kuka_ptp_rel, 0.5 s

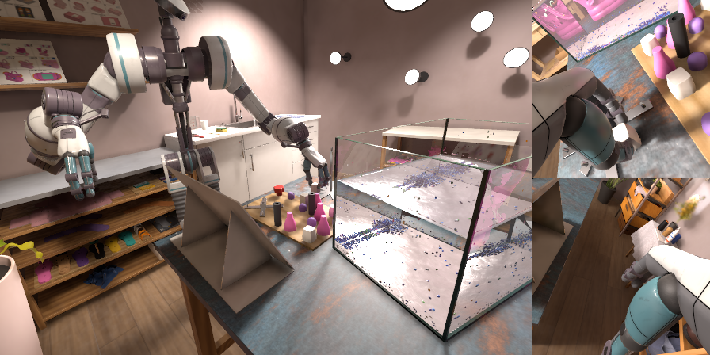R joints -2 44 14 140 38 -87 25, 447 -362 252, 0 0 -100, 100 0 0, 119, tips 21 -14 152, 30 130 154, 6 130 155. L joints -16 41 10 122 22 -61 33, 443 457 49, 0 0 -100, -96 -27 0, 29, tips 21 -33 153, 30 -83 154, 5 -83 155. Torso joints 553. Camera 1262 -199 470, -84 42 -34, 47 88 -7

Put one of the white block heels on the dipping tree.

R: PTP_REL {A1 -0.02, A2 0.00, A3 0.05, A4 -0.03, A5 0.04, A6 0.04, A7 -0.03}
L: PTP_REL {A1 1.20, A2 1.06, A3 0.57, A4 1.79, A5 1.22, A6 -2.90, A7 0.51}
L: GRIP(43.0)
L: SET_thumb({thumb_x -0.3, thumb_y 9.5, thumb_z 0.7})
L: SET_index({index_x 0.2, index_y -9.4, index_z 0.3})
L: SET_middle({middle_x -0.1, middle_y -8.0, middle_z -0.7})
